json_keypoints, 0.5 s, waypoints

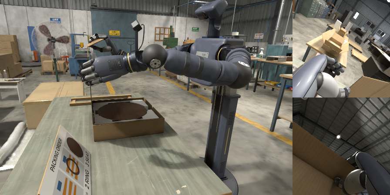R 752 -18 407, 100 -4 -2, 2 0 100, 4, tips 17 37 123, 21 56 124, 4 55 124, -12 58 121, -27 70 109. L 776 322 330, 42 -84 -34, -90 -45 0, 39, tips 15 -20 124, 21 -73 125, 4 -74 125, -13 -74 122, -28 -76 110. Base. Camera 804 960 428, -32 -90 -30, -94 33 3
{"right": {"points": [631.9, -13.3, 410.1, 751.6, -17.6, 395.7, 752.1, -17.7, 419.2], "thumb": [16.6, 36.9, 123.0], "index": [21.0, 56.1, 124.4], "middle": [4.4, 54.8, 124.1], "ring": [-12.1, 57.9, 120.9], "little": [-27.5, 70.4, 108.9]}, "left": {"points": [725.5, 422.6, 370.8, 749.3, 308.6, 329.6, 801.8, 334.7, 329.4], "thumb": [15.1, -19.9, 124.4], "index": [21.0, -73.3, 125.3], "middle": [4.1, -73.8, 125.4], "ring": [-12.7, -74.4, 121.7], "little": [-27.8, -76.0, 109.5]}, "base": [0.0, 0.0, 0.000]}

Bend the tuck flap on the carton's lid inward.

{"right": {"points": [629.5, -13.6, 443.6, 739.0, -17.7, 384.9, 753.7, -18.3, 448.4], "thumb": [15.6, 15.5, 124.2], "index": [20.1, 80.3, 124.7], "middle": [4.4, 72.7, 125.2], "ring": [-12.1, 73.5, 121.9], "little": [-27.3, 81.1, 109.0]}, "left": {"points": [725.4, 422.3, 370.6, 749.2, 308.3, 329.3, 801.8, 334.5, 329.1], "thumb": [15.3, -19.8, 124.4], "index": [21.0, -72.5, 125.3], "middle": [3.8, -73.7, 125.3], "ring": [-12.7, -74.2, 121.7]}, "base": [0.1, 0.0, 0.000]}
